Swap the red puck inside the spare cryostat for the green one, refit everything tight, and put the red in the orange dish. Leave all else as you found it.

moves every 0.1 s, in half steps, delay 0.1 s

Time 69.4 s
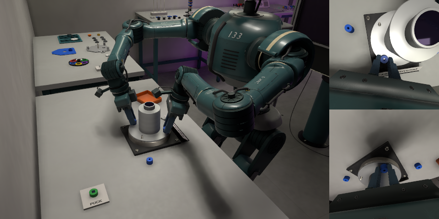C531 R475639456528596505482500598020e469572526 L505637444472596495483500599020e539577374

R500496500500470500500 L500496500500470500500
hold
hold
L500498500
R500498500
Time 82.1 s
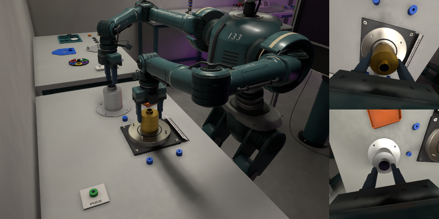C531 R448619501500600500557500418035e478558570 L490630450500600500592500540067e529566386

R500496500500608500500
R500496500500608500500
R500498500500602498500
R500498500500596498500
R500498500500572500500
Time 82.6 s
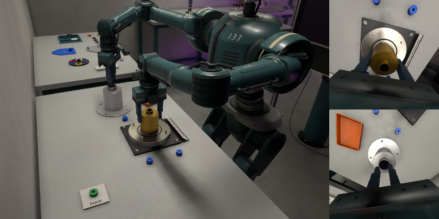C531 R448618501500600500457500410023e478556569 L490630450500600500592500540067e529566386

R500498500500546500500e502490502
R500498500500522500500
R500500500500508500500
hold
hold
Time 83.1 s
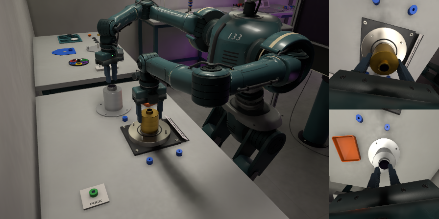C531 R448618501500600500438500422023e478555569 L490630450500600500592500540067e529566386

L500486500
L500472500
L500448500
L500428500
L500418498
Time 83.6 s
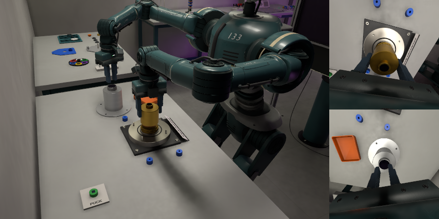C531 R448618501500600500438500421023e478555569 L490622450500600500592500540067e529563385

R502500498 L503422492
R509500489 L512448473
R520498476 L520478452
R538496454 L530512431
R553496437 L537536416
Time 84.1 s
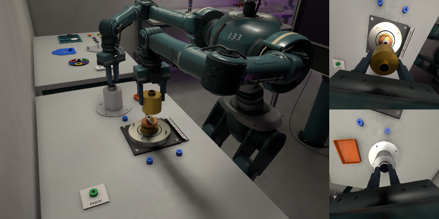C531 R451618497500600500438500421023e477555568 L493609443500600500592500540067e534556381

R562496428 L542550408
R567494422 L542554408e575526437
R567494422 L541554414e574522447
R569494420 L541556414
R569494422 L539556414
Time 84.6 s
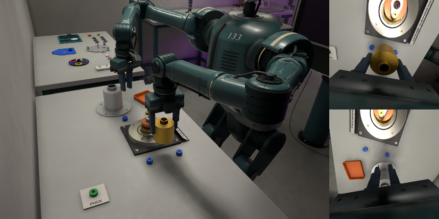C531 R470616475500600500438500421023e472551549 L505624416500600500592500540067e557564361

R569496422e495482416 L537554416
R567496422 L532552429
R567494422 L525548444
R560494428 L515542467
R551496439 L507536483
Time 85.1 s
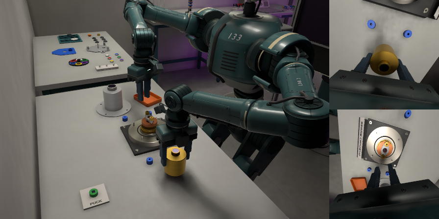C531 R486615456500600500438500421023e471548531 L512637399500600500592500540067e571569355

R534498459 L502524496
R520498478 L500512500
R509498491
hold
hold
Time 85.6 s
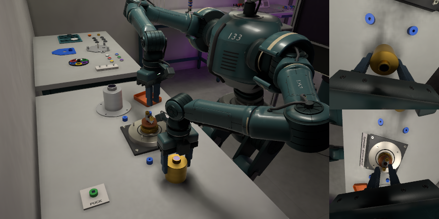C531 R493614448500600500438500421023e473547519 L512641398500600500592500540067e572572355

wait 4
R494510505 L500502500500500500515
R489522513 L500500500
R482538522 L500490500
R478548528 L500476500
R482550526 L500458500500504500500
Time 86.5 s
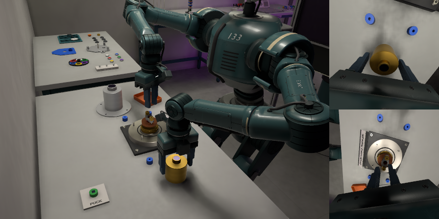C531 R491619450500600500438500421023e472549522 L512641398500600500592500540082e572571355

R485546517 L500446500500512500500
R493532509 L500448500500536500500e504472500
R498520502500500500477 L500458500500562500460
R500508500 L500470500500586500460
L498478500500602500460
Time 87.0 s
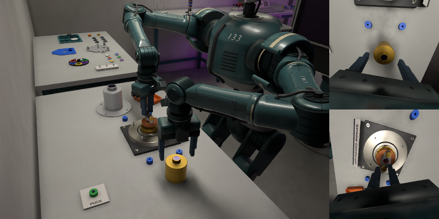C531 R488629455500600500438500421015e470555526 L512628398499600500600501507074e574566355

L500484500500608500460
L498484500500612500463e500490500
L500484500500612500500
L500484500500612500500
L500484500500608500500
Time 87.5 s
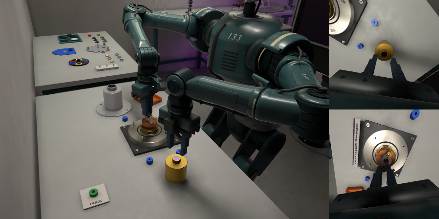C531 R488629455500600500438500421014e470555525 L512623399499600500567500425033e574564355

L500486498500598498500
L500488500500574500500
L500494500500548500500e502490500
L500498500500524500500
hold
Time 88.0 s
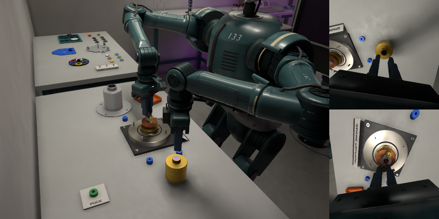C531 R488629455500600500438500421014e470555525 L512620399500600500496500400023e574563355

hold
R500500500500486500500 L500500500500500500500
R500500500500468500500
R500500500500436500500e500500498
R500500500500406500500
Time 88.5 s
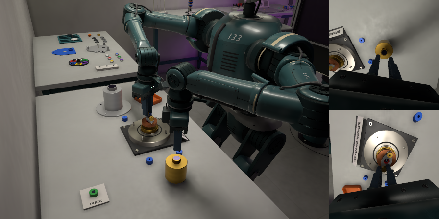C531 R488629455500600500453500412014e470555526 L512620399500600500492500400023e574563355

R500500500500394500500
R500500500500390502500
R500500500500390502500
R500500500500390500500
R500500500500388500500e500500500
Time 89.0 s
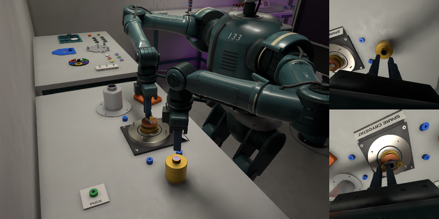C531 R488629455500600500547500412013e470558526 L512620399500600500492500400023e574563355

R500500500500388500500
R500500500500390500500
R500500500500390500500
R500500500500390500500
R500500500498390502500
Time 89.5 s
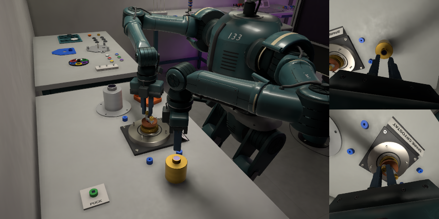C531 R488629455500600500599500485013e470559526 L512620399500600500492500400023e574563355

R498500500498390502500
R498500500500392500500e500500500
R500500500500390500500
R500500500500390502500
R498500500500390502500
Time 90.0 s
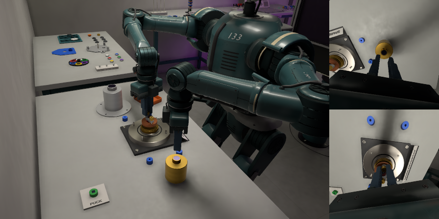C531 R488629455501600500557500582013e469560527 L512620399500600500492500400023e574562355

R498500500500390502500
R498500500500390502500
R498500500500390502500e500500500
R498500500500390502500
R498500500500390502500
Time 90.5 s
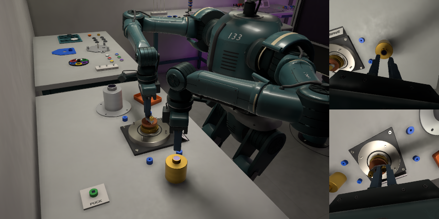C531 R488629455500600500469500595013e469562527 L512620399500600500492500400023e574563355

R498500500500392500500
R498500500500396500500
R498500500500436502500e500498500
R498500500500476502500
hold
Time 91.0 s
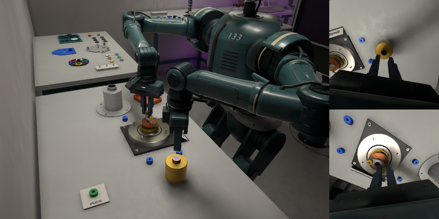C531 R488629455500600500406500535013e469562527 L512620399500600500492500400023e574562355

hold
R500500498500504500510
R500500498500514500509
R500500498498550500500
R500500498500590500500
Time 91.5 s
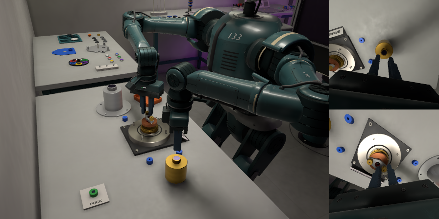C531 R488629454500600500409500542022e469562527 L512620399500600500492500400023e574563355

R500500500500608500500e502490496
R500500500500610500500
R502500500500612500500
R502500500500614498500
R500500500500614498500
